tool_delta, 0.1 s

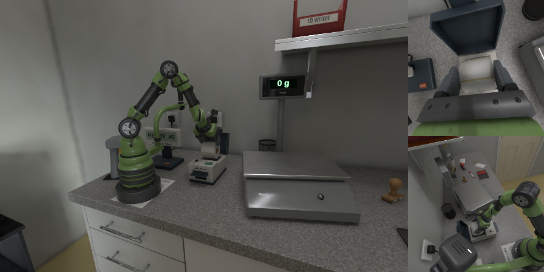R 18 259 900, 26 79 56, 90 0 -43, 65. Camera 419, -1 25 97, 100 5 0

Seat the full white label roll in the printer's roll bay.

R480501524500500500495
